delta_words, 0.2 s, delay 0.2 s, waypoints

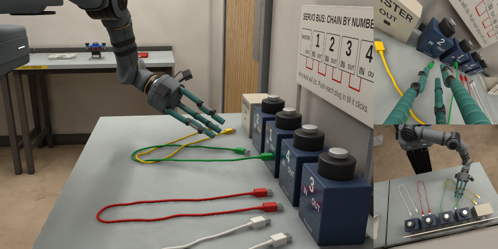R 74 329 991, 80 46 -39, 41 -89 -20, 36. Base. Camera 1195, 0 31 95, 100 1 0

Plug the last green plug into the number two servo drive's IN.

R right 2 down 4 away 2 tipaway 0 B500500500
